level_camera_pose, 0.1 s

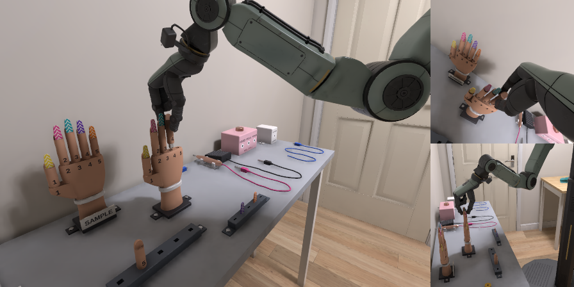R -113 119 510, -2 100 2, -77 -3 64, 3, tips 20 40 148, 21 71 150, 8 54 76, -13 52 68. Base. Camera 349, 0 32 95, 100 2 0
R472530378498600502423497564003t500500500i500500500m500500500r500500500 B500500500

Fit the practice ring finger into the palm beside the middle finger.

R472530378497600503423496564000t502516495i503482494m500499501
